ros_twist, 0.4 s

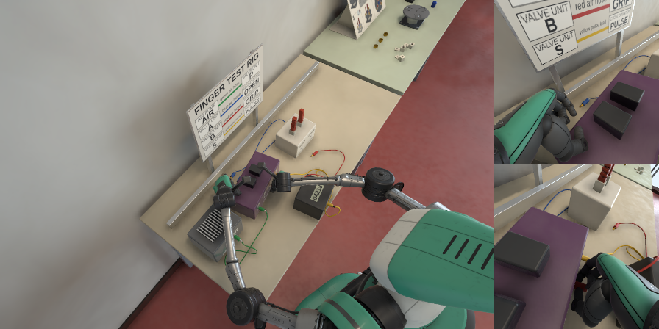R 623 31 36, 17 32 -93, 40 -89 -24, 0, tips 13 37 105, 18 58 109, 6 45 63, -10 43 56, -22 42 51. L 688 178 96, 2 -42 -91, -100 -1 -2, 11, tips 18 -29 106, 17 -66 108, 7 -44 74, -10 -40 66, -21 -39 60. Base. Camera 149 411 1185, 47 -26 -85, -55 -84 -5

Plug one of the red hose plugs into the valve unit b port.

right_twist: {linear: {x: 0.003, y: -0.001, z: -0.003}, angular: {x: -0.37, y: -0.24, z: -0.01}}
right_gripper: {position: 0.000}
right_thumb: {thumb_x: 0.000, thumb_y: 0.000, thumb_z: 0.000}
right_index: {index_x: 0.000, index_y: 0.000, index_z: 0.000}
right_middle: {middle_x: 0.000, middle_y: 0.000, middle_z: 0.000}
right_ring: {ring_x: 0.000, ring_y: 0.000, ring_z: 0.000}
right_little: {little_x: 0.000, little_y: 0.000, little_z: 0.000}
left_twist: {linear: {x: 0.000, y: 0.000, z: -0.002}, angular: {x: 0.00, y: 0.00, z: 0.00}}
left_gripper: {position: 0.016}
left_thumb: {thumb_x: 0.000, thumb_y: 0.000, thumb_z: 0.000}
left_index: {index_x: 0.000, index_y: 0.000, index_z: 0.000}
left_middle: {middle_x: 0.000, middle_y: 0.000, middle_z: 0.000}
left_ring: {ring_x: 0.000, ring_y: 0.000, ring_z: 0.000}
left_little: {little_x: 0.000, little_y: 0.000, little_z: 0.000}
cmd_vel: {linear: {x: 0.000, y: 0.000}, angular: {z: 0.000}}
